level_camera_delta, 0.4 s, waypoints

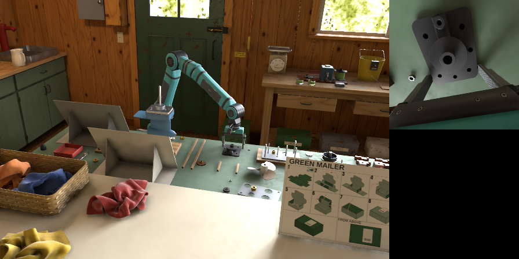R 255 954 1874, 0 100 0, -98 0 22, 110. Base. Camera 967, 1 41 91, 100 -2 0

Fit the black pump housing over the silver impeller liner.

R500501500500499500483 B500500500
